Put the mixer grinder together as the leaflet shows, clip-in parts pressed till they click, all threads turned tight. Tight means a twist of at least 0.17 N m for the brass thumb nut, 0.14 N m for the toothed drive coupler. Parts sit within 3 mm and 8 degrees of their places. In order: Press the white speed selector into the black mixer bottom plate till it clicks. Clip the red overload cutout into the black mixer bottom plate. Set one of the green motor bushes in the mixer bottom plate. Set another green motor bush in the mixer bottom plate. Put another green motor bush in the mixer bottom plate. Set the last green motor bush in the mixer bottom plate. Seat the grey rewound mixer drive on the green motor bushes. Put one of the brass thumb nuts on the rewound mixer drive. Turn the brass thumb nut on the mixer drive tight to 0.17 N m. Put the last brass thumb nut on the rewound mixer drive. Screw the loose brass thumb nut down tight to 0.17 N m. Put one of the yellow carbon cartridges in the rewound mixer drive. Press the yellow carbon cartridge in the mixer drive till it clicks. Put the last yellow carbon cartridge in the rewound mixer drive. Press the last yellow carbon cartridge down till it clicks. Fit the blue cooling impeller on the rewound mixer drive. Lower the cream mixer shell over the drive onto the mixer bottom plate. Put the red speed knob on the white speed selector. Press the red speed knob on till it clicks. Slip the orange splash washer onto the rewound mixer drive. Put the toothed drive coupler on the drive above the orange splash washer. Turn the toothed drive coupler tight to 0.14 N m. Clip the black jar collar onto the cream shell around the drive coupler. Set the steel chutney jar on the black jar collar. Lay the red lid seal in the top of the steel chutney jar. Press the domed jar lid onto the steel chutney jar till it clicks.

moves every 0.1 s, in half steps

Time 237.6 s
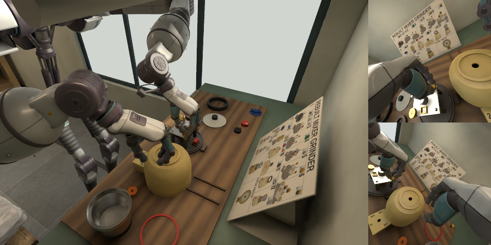C538 R475607349500600500600500502028t522534653i533582655m509582655e343588329 L498623398501600501407501538003t522454653i534430655m509432653e494533514

L500510504499602502500i500499500e507486591
L500510504499598502500t499502500m500494504e502486574
L501512503501590503500e500482553
L502510501498562503500t500498499i500502499m501496502e500484530
L502512501498530503500t500499500i500501500e499496513
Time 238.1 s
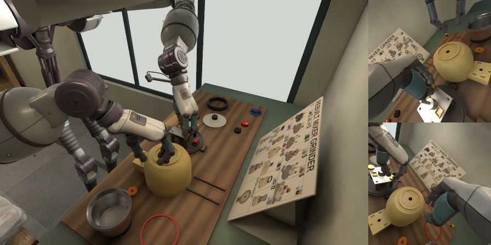C538 R475607349500600500600500502028t522534653i533582655m509582655e343588329 L498623398501600500452500588003t521454652i534428654m509433652e495528529

Li500501500
Li500501500m501494503
Lm501494504
L499506502i500502500m501493504
L497498501
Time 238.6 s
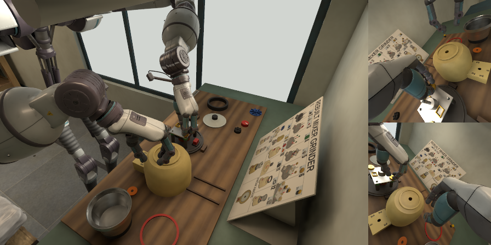C538 R475607349500600500600500502028t522534653i533582655m509582655e343588329 L498622399500600500453500589004t521455653i534429655m509432653e495528530

L498494499502488501500m500493504e502510501
L499494497500456500500m500493503
L498498499500424500500i499502499m500496502
L497498498499408497500i499500500m500498501e498526442
L497500496501402498500i500499500m500501499
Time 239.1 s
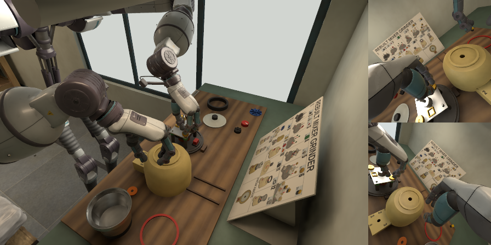C538 R475606349500600500600500502028t522534653i533582655m509582655e343588329 L498621399499600499416500554007t521455653i533430655m509424657e495533525

L498498495502400497500m500504498e494516405
L497504496501398498500m500504498
L500500496502398497500e485522395
L500498496502400497500
L500500496504400497500e476524400
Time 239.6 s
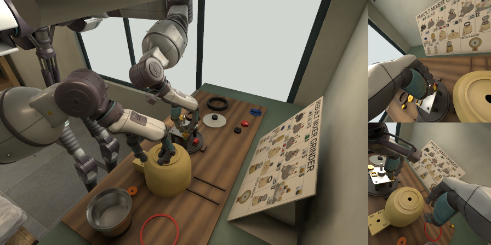C538 R475606348500600500600500502028t522534653i533582655m509582655e343588329 L498621398500600498405500470005t521455653i534430655m509429655e492539503

L498508499503408499500e476506408
L499512497503442499500e482484435
L499512497503486499500e492476470
L499514502503538499500e506474515
L499512502502578501500e516470553
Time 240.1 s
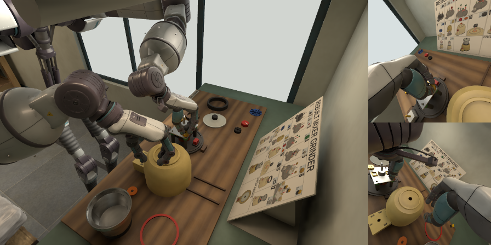C538 R475607349500600500600500502028t522534653i533582655m509582655e343588329 L498623398501600500411501454004t521455653i534430655m509431653e490536492

L499512502501598503500e522482583
L499510502501602503500e522488597
L498510503499602502500m500496503e519486602
L498510503499604502500e514482602
L500512504499604502500t499501501m500495504e512484598
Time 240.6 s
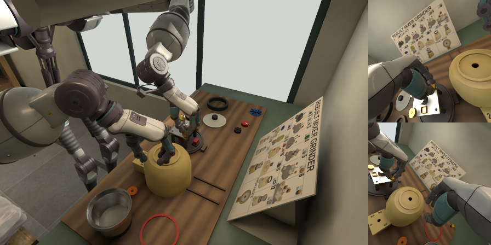C538 R475607349500600500600500502028t522534653i533582655m509582655e342588329 L498623398501600501404501529003t522454653i534429655m509432652e494530513

L501512503499602502500m500494504e508488589
L501512503500598504500t499502501m501493504e504486575
L500512504500590504500m501492505e499480555
L501504503499562502500m501491505
L499494502
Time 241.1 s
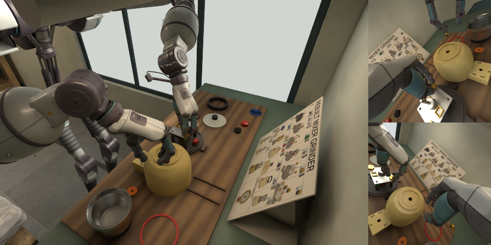C538 R475607349500600500600500502028t522534653i533582655m509582655e343588329 L498622399501600501452500588005t521456654i534428655m509432654e494525528

L498494499499478502500t500500499m501491505e503540511
L499496497499434502500t500499499m501491503e504568493
L500502500497406501500m500500499
L501502498499398497500m500502499e498534430
L500500496501398498500m500505498
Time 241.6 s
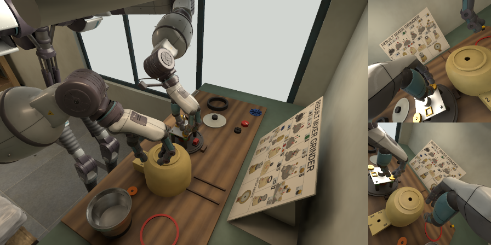C538 R475606349500600500600500502028t522534653i533582655m509582655e343588329 L498622399499600499410500543007t521455653i534429655m509426656e495535523

L497498494502400497500m500504498e490518398
L497500496501400498500e486508394
L497500496502400497500e483506392
L502498497504398497500
L499504497503402499500
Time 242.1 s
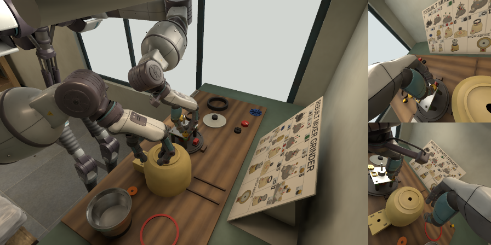C538 R475607349500600500600500502028t522534653i533582655m509582655e343588329 L498622398500600499409499458005t521455653i534429655m509429655e492540499

L499510497503430499500
L499516497
L499514502503524499500
L499512502502570501500
L499512502502596501500m500499502
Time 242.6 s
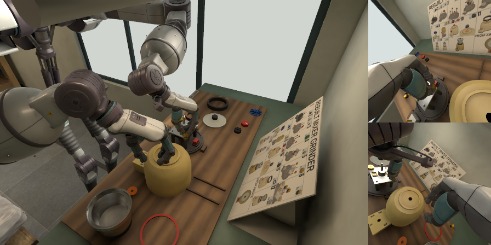C538 R475607349500600500600500502028t522534653i533582655m509582655e343588329 L498623398501600500406501465003t522454653i534429655m509432653e491543496

L499512502499602502500e521468590
L499510502499602502500m500496503e519468598
L498510503499602502500t499501501m500494504e515474600
L498512503499604502500e511484600
L500512504501604503500m501493504e506484595
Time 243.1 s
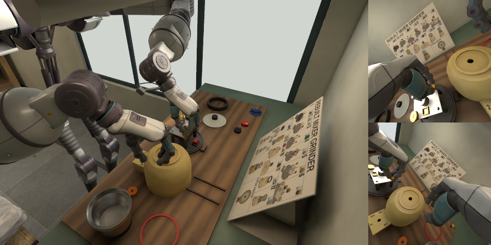C538 R475607349500600500600500502028t522534653i533582655m509582655e343588329 L497623398501600501413501549003t522454653i534429655m508433653e495536518

L501512503501600503500m501492504e503484580
L501512503500594504500m501491505e501482560
L501512503498572503500e500484541
L501512503496538503500m501490505
L500512500499512502500m501490505
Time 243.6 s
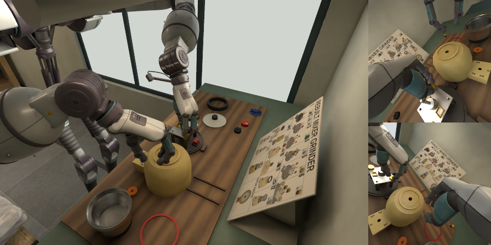C538 R475607349500600500600500502028t522534653i533582655m509582655e343588329 L498623399501600500453501588004t521455654i534428655m509432653e495530531

L500512500
Li499502499m501489505
Lt500500499
L500508500m501488506
L500498500
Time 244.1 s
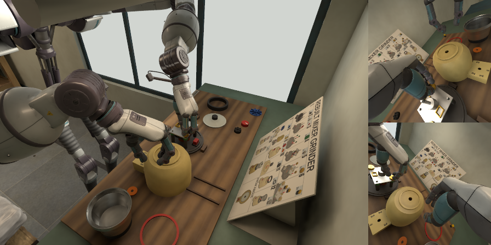C538 R475607349500600500600500502028t522534653i533582655m509582655e343588329 L498622399501600500453500588005t521455653i533429654m509431654e495530531

L500492500499486502500m502487506e501512503
L498494499500452500500i500503500e501528489
L498500499500422500500i500500501m501496501
L497498496499406497500m499507497e498524437
L498498495499402497500i500499500m499509496
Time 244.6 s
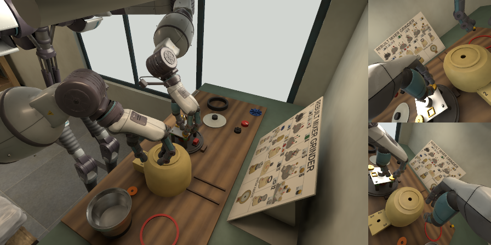C538 R475606349500600500600500502028t522534653i533582655m509582655e343588329 L498621399499600500415500552008t521455653i533430655m510424657e495536526

L498498495501400498500e494516405
L499502497501400498500m499504498
L499500497502398497500e485522395
L499500497504398497500
L498500495503400499500e475512397
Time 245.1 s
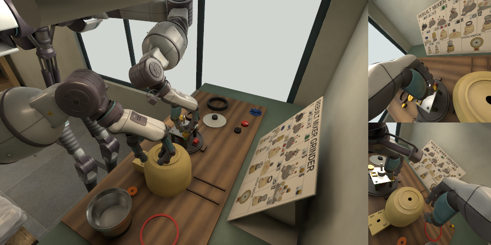C538 R475606348500600500600500502028t522534653i533582655m509582655e343588329 L498621398500600499405499468005t521455653i533430655m509429655e492542503

L499506497503412499500e477486407
L499510497504446497500
L500516500503490499500e494490478
L499514502502542501500e507480524
L499510502502580501500e516466557
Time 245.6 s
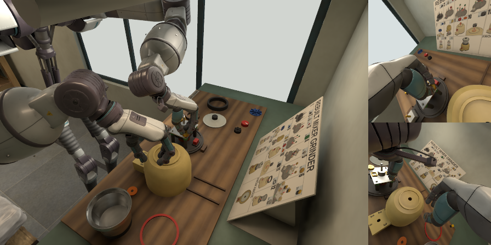C538 R475606349500600500600500502028t522534653i533582655m509582655e343588329 L497623398501600500411500455004t521455653i533429655m508432653e490539493

L499510502502600501500m501497502e522480583
L499510502499604502500m501495503e522488600
L501510503499604502500t500500501e519488605
L501510503499604502500m501494504e514484602
L499510502501602503500m501493504e510486597
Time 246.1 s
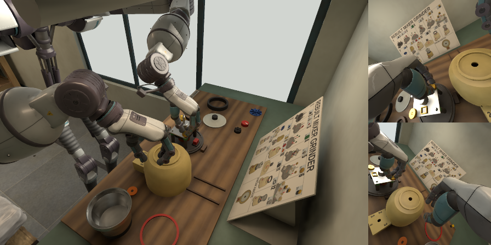C538 R475607349500600500600500502028t522534653i533582655m509582655e343588329 L498623398501600501408501539003t522454653i533429655m509433653e494533515

L499510502501602503500m501492504e506486588
L501510503498600503500m501492504e502482574
L501510503498590503500i500502499m501492504e499464547
L499500502498558503500t499501500m501491505e497462521
L499492502499520502500
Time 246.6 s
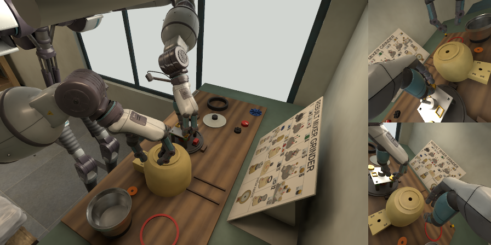C538 R475607349500600500600500502028t522534653i533582655m509582655e343588329 L498622399501600501453500588005t521455654i534428655m509430654e495525528

L498492499499472502500m501492505
L499496497500436500500i500503499m500493503e501516473
L497500496498414499500i500500501m500497501
L499498497499404497500i500499501m499504498e498516430
L497498496499400497500m500506497
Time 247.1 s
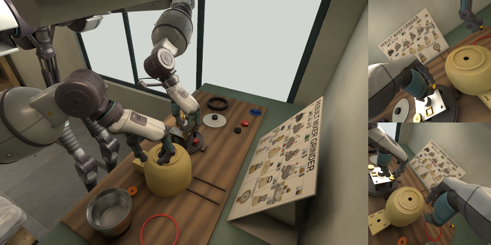C538 R475607349500600500600500502028t522534653i533582655m509582655e343588329 L498622399499600499410500544007t521455653i534429655m509425657e495529521

L498498495501400498500t501500500m500506497e489514400
L499500497501400498500m500503498
L500500496502398497500e481522398
L499502497504398497500
L497502496503400499500e477536407
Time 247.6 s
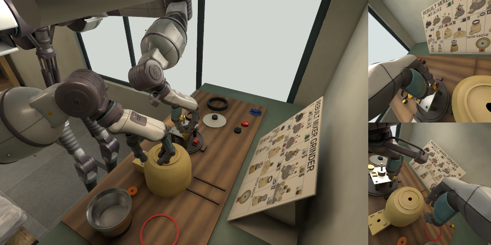C538 R475607349500600500600500502028t522534653i533582655m509582655e343588329 L498621398500600498408499460005t522455653i534429655m509429654e491535499

L499508497503428499500
L501516498503466499500
L502514501503518499500
L499512502502564501500e513476542
L499510502502594501500t499500500m500498502
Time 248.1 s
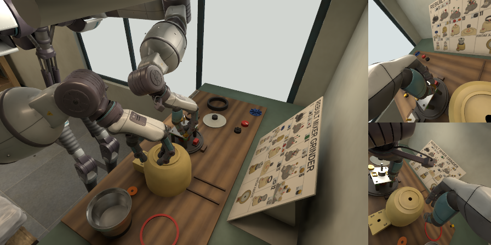C538 R475607349500600500600500502028t522534653i533582655m509582655e343588329 L498623398501600500407500463004t523454653i534429655m509432653e490537494

L499510502502602501500
L498510503499604502500m500496503
L500510504499604502500
L500510504499604502500i500501499m501495503e511490603
L500510504501602503500t498501500m501494504e507486593
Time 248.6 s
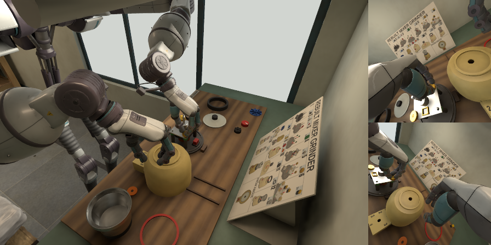C538 R475607349500600500600500502028t522534653i533582655m509582655e343589329 L497623398501600501412501547003t522454653i534429655m509432653e494532516

L500510504501598503500m501493504e503482580
L501512503498594503500m501492504e502482563
L501512503498576503500e499482543
L502512501498544503500t501500500m501491505
hold
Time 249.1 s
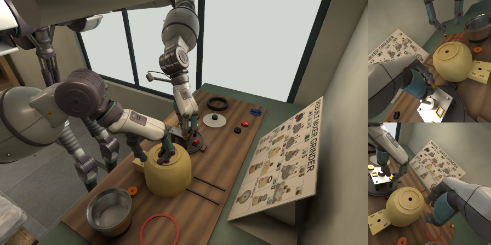C538 R475606349500600500600500502028t522534653i533582655m509582655e343588329 L498623398501600500454500589004t521455653i534429654m509432653e495527529

Li499501500m501490505
hold
L499510502m501489505
L499502502
L500494500500496500500m501488506
L499494497500470500500i500503499e501518494
